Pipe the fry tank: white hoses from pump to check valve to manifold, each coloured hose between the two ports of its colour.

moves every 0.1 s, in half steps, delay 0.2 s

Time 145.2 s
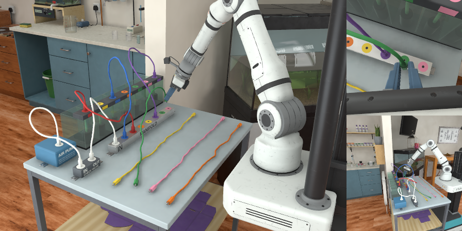C524 R497643610448584514517494598014e572524535

R497542496498502514500
R503528494
hold
hold
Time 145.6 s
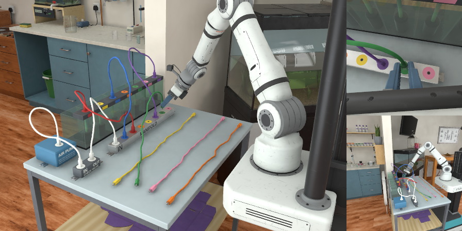C524 R495651611439578515525501597014e570529541

hold
hold
hold
hold
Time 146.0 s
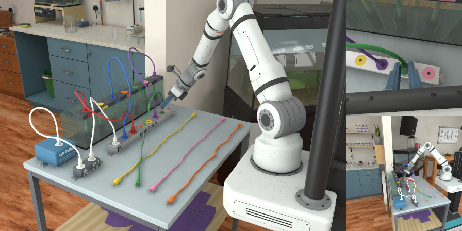C524 R495651611439578516525500597014e570529541

hold
R509510489504492500500
R507514489504492502500
R507518489
R507518491
R507518491
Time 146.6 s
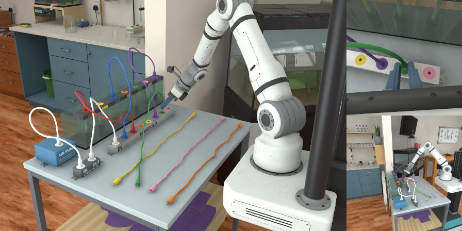C524 R494652611438577516525500597014e569529541

R507518491
R507518491
R507518491
R507520491
